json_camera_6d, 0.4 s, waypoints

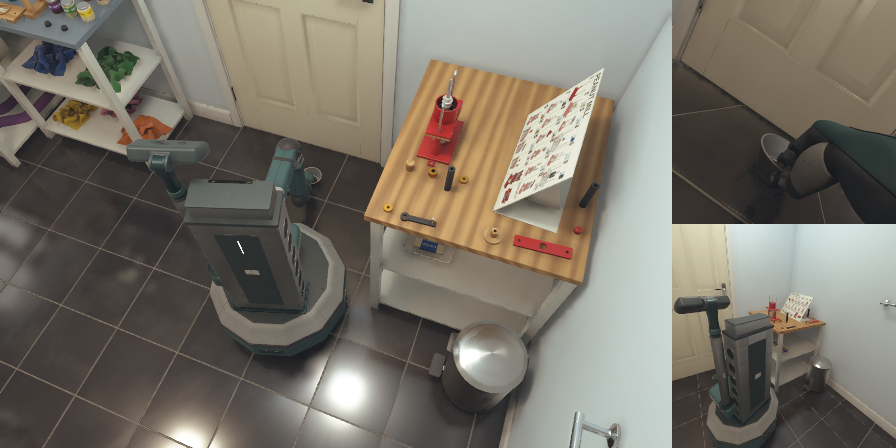R -140 -201 2550, 1 11 99, 33 -94 10, 0, tips 16 40 123, 21 53 125, 8 53 124. Base. Camera 2125, -6 -51 -86
{"arm": {"position": [-0.140, -0.201, 2.550], "rotation": [-0.943, -0.329, 0.044, 0.332, -0.938, 0.102], "gripper": 0.000, "thumb": [0.016, 0.040, 0.123], "index": [0.021, 0.053, 0.125], "middle": [0.008, 0.053, 0.124]}, "base": [0.000, 0.000, 0.000]}

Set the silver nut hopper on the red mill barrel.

{"arm": {"position": [-0.140, -0.207, 2.541], "rotation": [-0.944, -0.327, 0.047, 0.330, -0.938, 0.103], "gripper": 0.000, "thumb": [0.020, 0.071, 0.106], "index": [0.020, 0.036, 0.117], "middle": [0.004, 0.037, 0.115]}, "base": [0.000, 0.000, 0.001]}
